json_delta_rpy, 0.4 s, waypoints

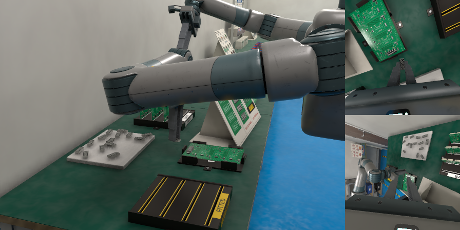R 622 -244 338, -11 70 -70, 11 -70 -71, 30. L 538 -28 80, 6 -1 -100, 14 99 0, 15. Base. Camera 27 980 516, 44 -85 -30, -89 -46 1

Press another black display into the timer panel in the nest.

{"right": {"position": {"x": -0.6, "y": -0.4, "z": 0.1}, "rotation": {"roll": 0.0, "pitch": -0.1, "yaw": 0.0}}, "left": {"position": {"x": -68.9, "y": -30.1, "z": -5.0}, "rotation": {"roll": -0.2, "pitch": -1.1, "yaw": -49.7}, "grip": 0.00}, "base": {"forward": 0.4, "left": -0.1, "turn_left": 0.0}}
